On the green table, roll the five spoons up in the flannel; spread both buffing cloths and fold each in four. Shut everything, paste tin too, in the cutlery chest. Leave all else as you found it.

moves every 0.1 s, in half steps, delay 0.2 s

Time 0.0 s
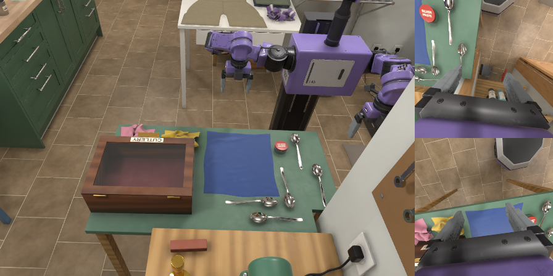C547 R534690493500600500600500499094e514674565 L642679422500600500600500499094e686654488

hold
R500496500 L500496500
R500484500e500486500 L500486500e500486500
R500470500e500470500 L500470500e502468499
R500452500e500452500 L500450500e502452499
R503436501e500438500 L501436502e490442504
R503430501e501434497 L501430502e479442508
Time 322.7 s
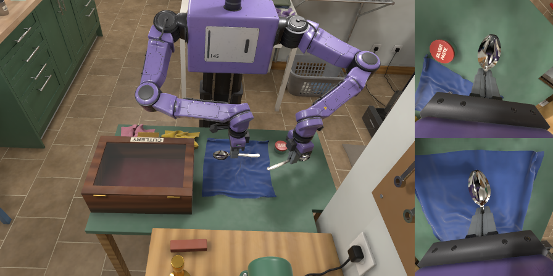C547 R533724433500600500492500600006e453672458 L588718424499600500537500407006e648647481

R501524487500504500500e509514506
R501520490
R500516493
R501510494500502500500
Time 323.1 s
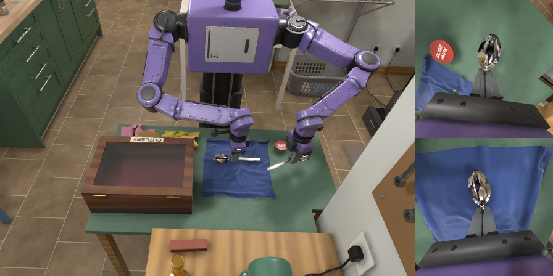C547 R533728431500600500494500600006e454673458 L588718424499600500537500407006e648647481

R501504497
hold
hold
R498500501498500501514
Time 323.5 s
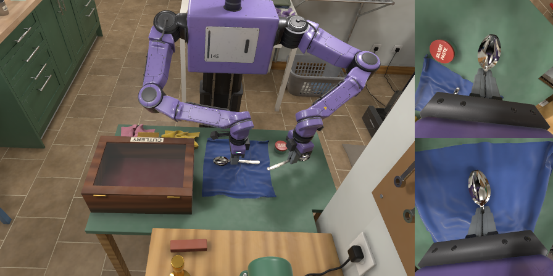C547 R533729430500600500495500600006e455674459 L588718424499600500537500407006e648647481

hold
hold
R500500500500500500500
hold
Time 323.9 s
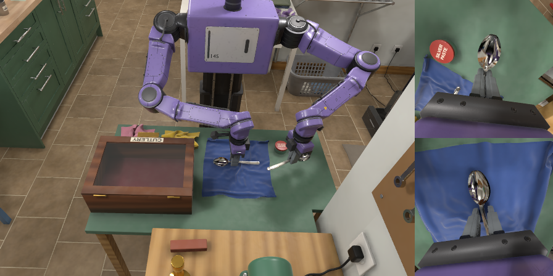C547 R533729430499600500495500600020e455674459 L588718424499600500537500407006e648647481

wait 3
R498486501 L496498500500502500500
R498470501 L490498499501504497500
R498450501e495478489 L481498500501506497500
R497438499e494474487 L474498500501510497500
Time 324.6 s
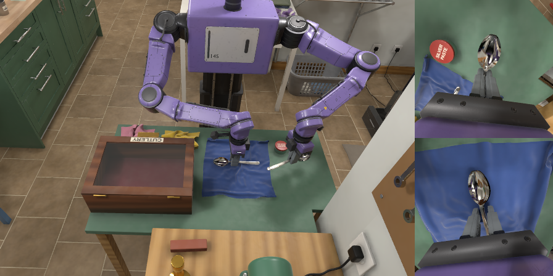C547 R533728430499600500495500600020e454673458 L588718424499600500537500407006e648647481

R490438495500502500500e487472487 L467496500500512500500
R478442488500502500503e481472489 L462496500500514500500
R459450474500504500500e469472492 L457496499500514500500
R443454458500504500503e460474497 L452496500500514500500
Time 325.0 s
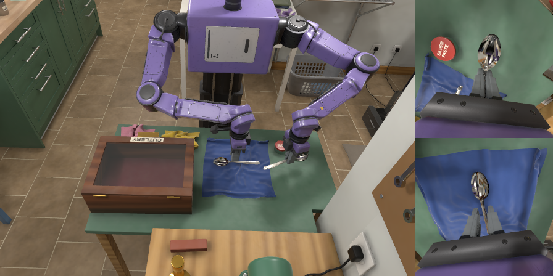C547 R532719429500600499495500600020e453669456 L584718424500600500532500405006e646648478

R432460446e457476499 L445498499500516500500
R427466437502504499500e458478501 L442498499500516500500
R434476433e468484502 L439498501500516500500
R444484434502504499504e479488501 L436498500500514500500
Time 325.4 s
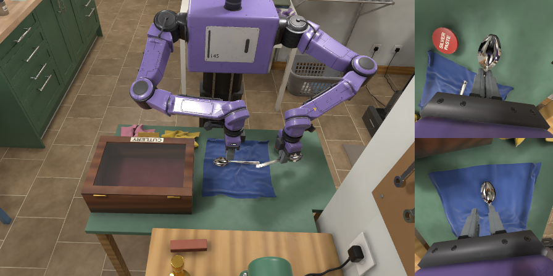C547 R524712423500600500497500600024e446665456 L576718424500600500524500403006e642649473

R458492434e494492499 L431498499500514500500
R468498435e506492494 L423500499500512500500e451514460
R477500434498502501500e516494492 L417504500500512500500e444516457
R481502434498502501503e522494490 L412506499500512500500e439518456
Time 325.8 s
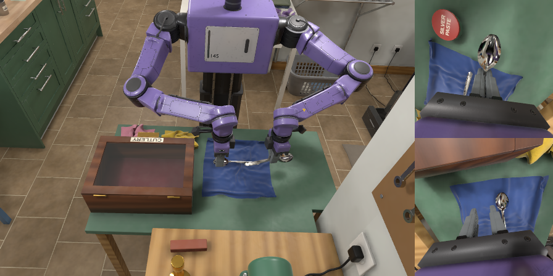C547 R515710412501600501499499600028e444663456 L566718424501600500516500401006e635650467

R486504438e525496491 L410508500498512501500e435516458
R488506444e525496491 L412510499498512501500e433514462
R492506458e520498494 L422516500500510500500e439514468
R495506470498502501500 L435520499500508500500e446516475
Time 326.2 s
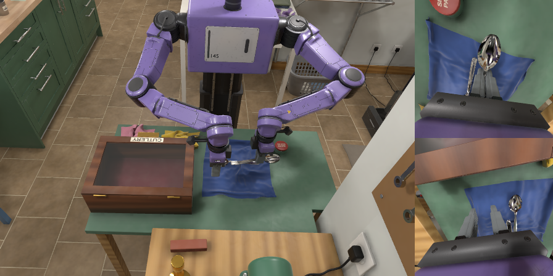C547 R512710402500600501500499600031e448662454 L553719423501600500510500400006e625653460

R499506484 L452524500
R500504493 L465524501
R501504497 L479518501498502501500
hold
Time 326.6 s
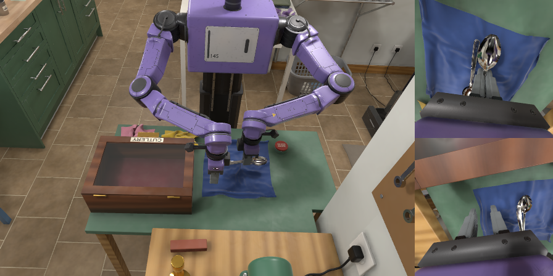C547 R512711397500600500500500600031e450662453 L542722423501600500506500400006e617655457

hold
R500500500
hold
hold
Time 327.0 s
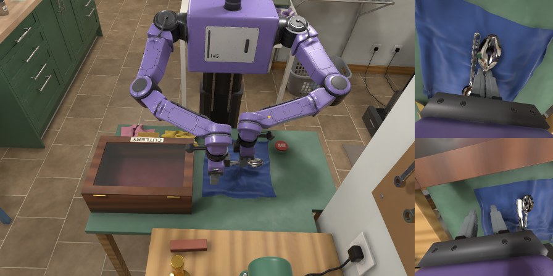C547 R512712397500600500501500600031e450662453 L541724423500600500505500400006e616656456

L500502500
L500506500
L500512500
L500516500
L501518502
L501518502
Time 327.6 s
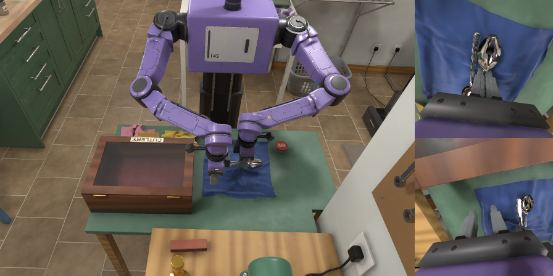C547 R512712397500600500501500600031e450662453 L541725423500600500505500400006e616657457

L501516502
L500512500
L500508500
hold
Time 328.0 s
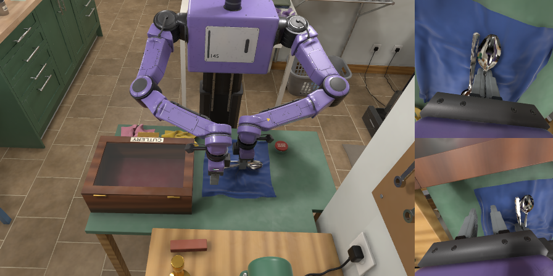C547 R512712397500600500501500600031e450662453 L541728423500600500505500400006e616658457

hold
hold
L500498500503500501512
hold
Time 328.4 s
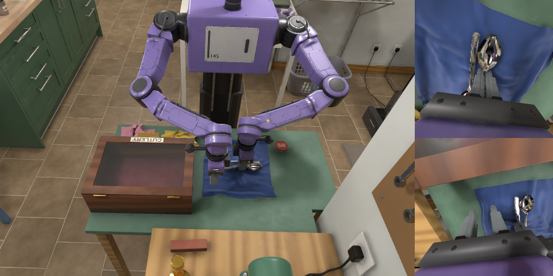C547 R512712397500600500501500600031e450662453 L541729423500600500505500400006e616658457

hold
L500500500500500500500
hold
hold
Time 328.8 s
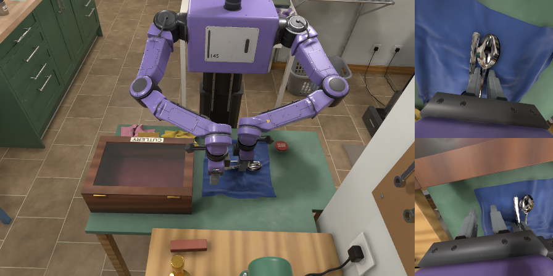C547 R512712397500600500501500600031e450662453 L541729423500600501505501400018e616658457

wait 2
L501486502e503500501
L501470502e507492500
R502498499 L501450502e508482497
R503498498 L502440499500500500503
R506500498 L507444493500502500500
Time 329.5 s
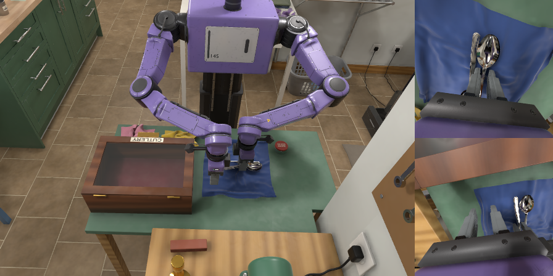C547 R512712397500600500501500600031e450662453 L541727423500600501505501400018e617657457

R511502498 L515454483500504500503
R515504498 L530466465500504500500
R518504498 L542472447500506500504
R521508499 L549480431500506500500e509496504
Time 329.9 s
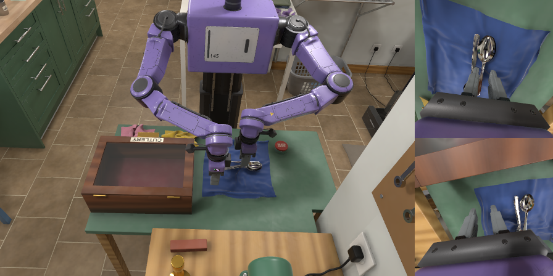C547 R513712397500600500501500600031e451662453 L542718422500600500504500400024e618653456

R523510499500500500503 L549486424500506500500
R526514500 L540496422500506500500
R526518500501502497500 L533506425497506499505
R524524501501504497500 L523514431497506499500
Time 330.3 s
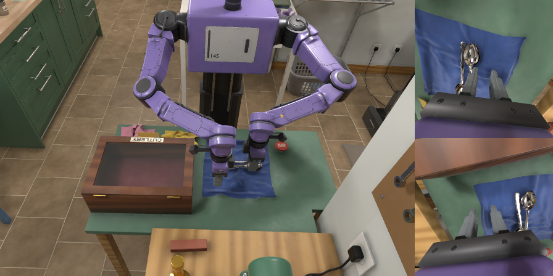C547 R516713396500600500501500600034e455662453 L549715411500600501501501400028e619652457

R524528501499506498500e523514502 L515520438497506499500
R520526502e521516503 L510520449
R514522500500504500500 L508520460
R510512501 L504512476500502500500
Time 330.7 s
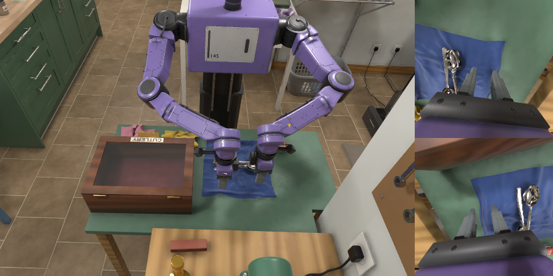C547 R520717396501600500503500600034e458664453 L553717400500600500497500400033e616652455

L501508487
L500502496
R500500500
hold
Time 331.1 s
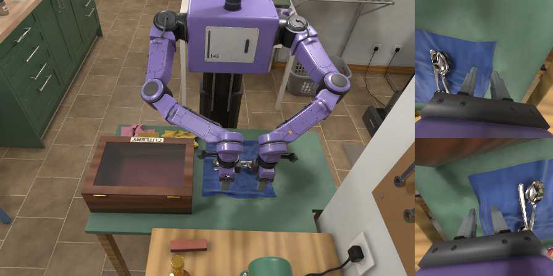C547 R522719396501600500504500600034e459664453 L554719396500600500496500400033e614653454

hold
R500506500 L500506500
R501512502500498500500 L500512500
R501524502 L499522498500498500500e495516503
R501530502500496500500 L501530497e492520503
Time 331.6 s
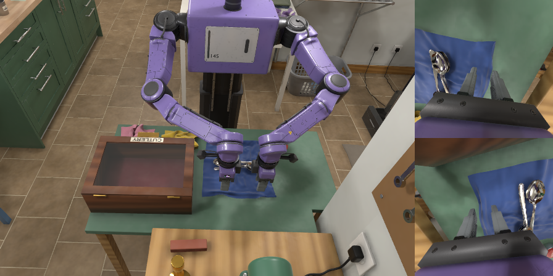C547 R522720396501600500504500600034e460665453 L554720396500600500496500400033e613653454

R499538503 L500536496500496500500e490522504
R500540504498496501500 L500538496
R500538504 L498538497498496501500
R502534503498496501500 L499534498
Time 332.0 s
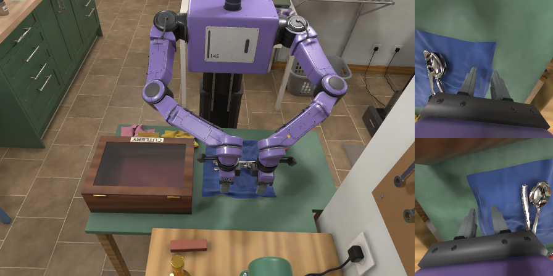C547 R522725397500600500502500600034e460667454 L554725396500600500498500400033e612657455

R501528502 L499528498
R501522502 L501522497500498500500
R501514502
hold
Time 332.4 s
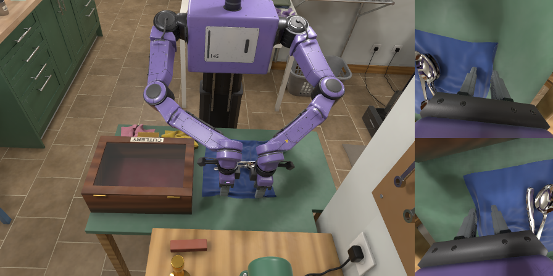C547 R522730397500600500500500600034e461668455 L554730395500600500499500400033e611658455

hold
hold
hold
R500502500 L500502500
L500504500
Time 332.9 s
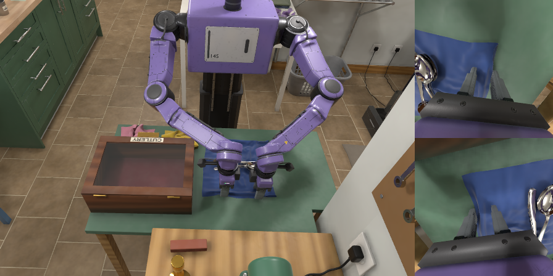C547 R522731397500600500500500600034e461668455 L554731395500600500500500400033e610659455

R498506501 L500506500
R498506501 L500506500
R498506501 L500506500
R500506500 L498506501
R500506500 L499508503
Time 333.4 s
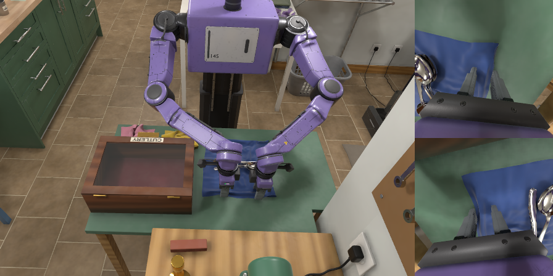C547 R522732397500600500500500600034e461669455 L554732395500600500500500400033e610659455

R500508500 L499508503
R500508500500500500495 L501508502500500500496
R500506500 L501508502
R499506503500500500492 L501508502500500500497
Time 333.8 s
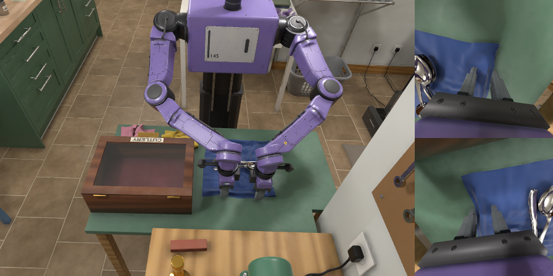C547 R522732397500600499500501600034e462668455 L554732395500600500500500400032e610659455

R499506503 L500506504
R499506503500500500497 L500506504500500500496
R500506504
R500506504500500500497 L500506504500500500497
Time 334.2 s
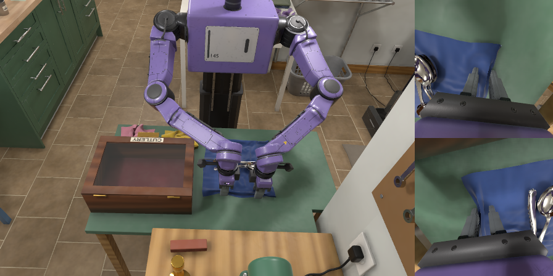C547 R522732398500600499500501600022e461669455 L554732396500600500500500400022e611659455

R499506506
R500504504502500499497 L500506504500500500496
R500506504 L500506504
R500506504500500500496 L500506504500500500497
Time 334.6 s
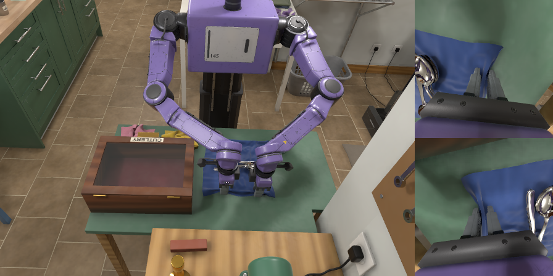C547 R522732398500600499500501600016e460669455 L553732396500600499499499400015e611659455

R500506504 L502506506
R499504506500500500497 L502506506500500500497
R499506506
R499506506503500501495 L500506504502500499495
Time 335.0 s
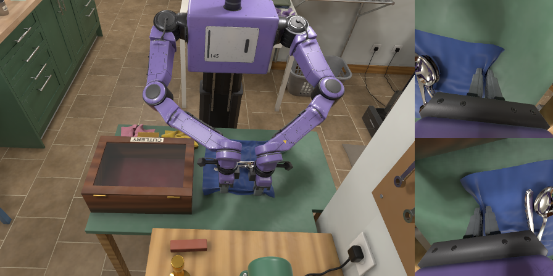C547 R522732399500600499500501600009e460669455 L553732397500600499499499400009e612659455

R500506504 L500506504
R500506504 L500506504
hold
R499506503500500500500
